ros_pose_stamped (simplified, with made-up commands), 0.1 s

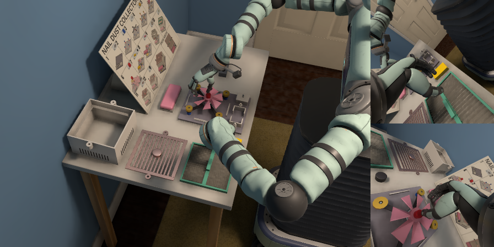R 532 7 94, 0 0 -100, 88 48 0, 30, tips 13 18 105, 20 60 105, 5 60 105. L 400 212 97, 0 0 -100, 10 99 0, 33, tips 13 -16 104, 20 -62 105, 6 -62 105. Base. Camera 324 983 1166, 16 -60 -78, -96 -27 1
right_pose: {position: {x: 0.5316, y: 0.0069, z: 0.0941}, orientation: {x: 0.509, y: 0.861, z: -0.001, w: 0.001}}
right_gripper: {position: 0.0295}
right_thumb: {thumb_x: 0.0129, thumb_y: 0.0179, thumb_z: 0.1051}
right_index: {index_x: 0.0202, index_y: 0.0601, index_z: 0.1050}
right_middle: {middle_x: 0.0050, middle_y: 0.0600, middle_z: 0.1051}
left_pose: {position: {x: 0.3996, y: 0.2124, z: 0.0968}, orientation: {x: -0.052, y: -0.999, z: 0.000, w: 0.000}}
left_gripper: {position: 0.0334}
left_thumb: {thumb_x: 0.0127, thumb_y: -0.0160, thumb_z: 0.1043}
left_index: {index_x: 0.0199, index_y: -0.0616, index_z: 0.1049}
left_middle: {middle_x: 0.0055, middle_y: -0.0625, middle_z: 0.1049}
base: {forward: 0.0000, left: 0.0000, turn_left: 0.000}

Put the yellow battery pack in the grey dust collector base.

right_pose: {position: {x: 0.5323, y: 0.0058, z: 0.0936}, orientation: {x: 0.509, y: 0.861, z: -0.001, w: 0.001}}
right_gripper: {position: 0.0298}
right_thumb: {thumb_x: 0.0129, thumb_y: 0.0179, thumb_z: 0.1041}
right_index: {index_x: 0.0202, index_y: 0.0601, index_z: 0.1049}
right_middle: {middle_x: 0.0049, middle_y: 0.0601, middle_z: 0.1051}
left_pose: {position: {x: 0.4002, y: 0.2114, z: 0.0962}, orientation: {x: -0.052, y: -0.999, z: 0.000, w: 0.000}}
left_gripper: {position: 0.0371}
left_thumb: {thumb_x: 0.0127, thumb_y: -0.0130, thumb_z: 0.1043}
left_index: {index_x: 0.0199, index_y: -0.0656, index_z: 0.1049}
left_middle: {middle_x: 0.0055, middle_y: -0.0655, middle_z: 0.1049}
base: {forward: 0.0001, left: 0.0000, turn_left: 0.000}
